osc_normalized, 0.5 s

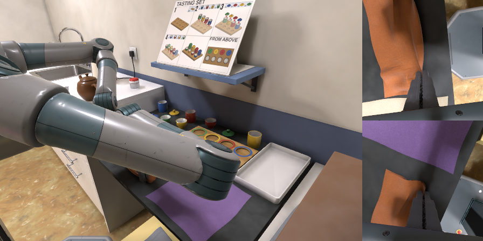R 377 -192 794, 5 0 -100, -98 -20 -5, 3. L 377 -20 794, 5 0 -100, -100 0 -5, 3. Base. Camera 83 -745 1331, 59 67 -45, 73 -68 -4

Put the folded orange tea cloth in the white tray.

[0.000, 0.001, 0.174, 0.000, 0.000, 0.000, 0.93, 0.000, -0.001, 0.178, 0.000, 0.000, 0.000, 0.93, 0.000, 0.000, 0.000]
